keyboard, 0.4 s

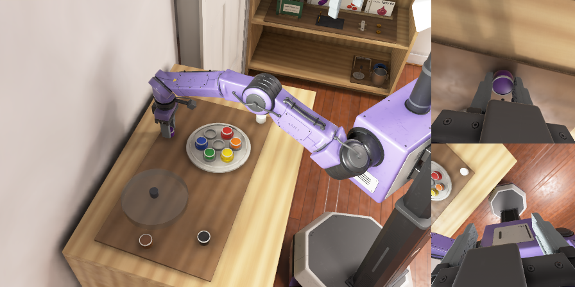R 379 646 1095, 0 100 0, 80 0 60, 94. L -160 1064 997, 0 100 0, 29 0 96, 35. Base. Camera 1096, 0 75 66, 100 0 0

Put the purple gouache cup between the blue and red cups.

L> d14 r38 s1 x5
